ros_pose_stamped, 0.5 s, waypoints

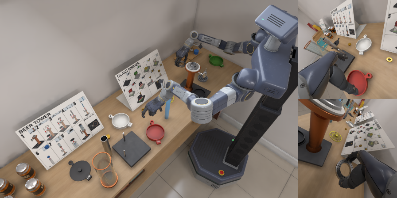R 556 -201 135, 0 0 -100, 36 93 0, 69, tips 16 7 124, 23 90 125, 6 91 126, -10 43 56, -22 42 51. L 500 382 172, 0 0 -100, -64 -76 0, 96, tips 15 13 123, 24 -105 125, 7 -106 125, -10 -41 66, -22 -39 59. Base. Camera 133 1056 1196, 33 -56 -76, -87 -50 0
right_pose: {position: {x: 0.5563, y: -0.2011, z: 0.1347}, orientation: {x: 0.185, y: 0.983, z: 0.000, w: 0.002}}
right_gripper: {position: 0.0687}
right_thumb: {thumb_x: 0.0160, thumb_y: 0.0065, thumb_z: 0.1245}
right_index: {index_x: 0.0233, index_y: 0.0896, index_z: 0.1252}
right_middle: {middle_x: 0.0064, middle_y: 0.0909, middle_z: 0.1257}
right_ring: {ring_x: -0.0102, ring_y: 0.0427, ring_z: 0.0562}
right_little: {little_x: -0.0220, little_y: 0.0417, little_z: 0.0509}
left_pose: {position: {x: 0.4998, y: 0.3819, z: 0.1715}, orientation: {x: -0.939, y: 0.343, z: 0.001, w: 0.002}}
left_gripper: {position: 0.0960}
left_thumb: {thumb_x: 0.0152, thumb_y: 0.0127, thumb_z: 0.1226}
left_index: {index_x: 0.0239, index_y: -0.1045, index_z: 0.1247}
left_middle: {middle_x: 0.0067, middle_y: -0.1059, middle_z: 0.1255}
left_ring: {ring_x: -0.0098, ring_y: -0.0406, ring_z: 0.0661}
left_little: {little_x: -0.0217, little_y: -0.0392, little_z: 0.0591}
base: {forward: 0.0000, left: 0.0000, turn_left: 0.000}

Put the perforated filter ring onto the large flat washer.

right_pose: {position: {x: 0.5228, y: -0.1661, z: 0.2459}, orientation: {x: 0.166, y: 0.986, z: -0.002, w: -0.002}}
right_gripper: {position: 0.0541}
right_thumb: {thumb_x: 0.0161, thumb_y: 0.0215, thumb_z: 0.1234}
right_index: {index_x: 0.0221, index_y: 0.0766, index_z: 0.1252}
right_middle: {middle_x: 0.0065, middle_y: 0.0884, middle_z: 0.1256}
right_ring: {ring_x: -0.0106, ring_y: 0.0422, ring_z: 0.0560}
right_little: {little_x: -0.0216, little_y: 0.0417, little_z: 0.0508}
left_pose: {position: {x: 0.4996, y: 0.3818, z: 0.1713}, orientation: {x: -0.939, y: 0.343, z: 0.001, w: 0.002}}
left_thumb: {thumb_x: 0.0152, thumb_y: 0.0133, thumb_z: 0.1227}
left_index: {index_x: 0.0242, index_y: -0.1062, index_z: 0.1240}
left_ring: {ring_x: -0.0098, ring_y: -0.0406, ring_z: 0.0662}
left_little: {little_x: -0.0215, little_y: -0.0392, little_z: 0.0591}
base: {forward: 0.0001, left: 0.0001, turn_left: 0.000}
